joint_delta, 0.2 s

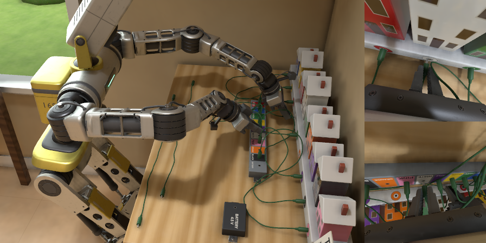R joints 99 9 -113 85 -132 49 82, 595 55 62, 72 26 -65, -34 94 -1, 11. L joints 92 21 -104 52 -100 53 -142, 702 184 36, 53 0 -85, 0 -100 0, 11. Torso joints 302. Base. Camera 509 -1078 951, -12 78 -61, 99 14 -2

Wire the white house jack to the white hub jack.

R500501500501500500500489 L499477499491495504516489 B500500500
